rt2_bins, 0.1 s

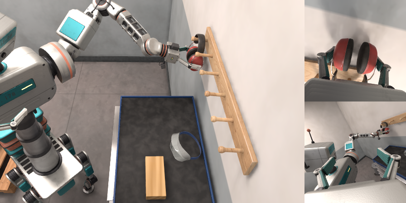R 389 -66 562, -38 92 -8, 89 34 -30, 144. L 544 801 322, 68 68 -28, -70 71 0, 125. Camera 1057 -144 1133, -44 51 -74, 73 68 4

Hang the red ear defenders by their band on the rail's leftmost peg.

0 128 128 128 128 128 128 0 129 129 128 128 128 128 51
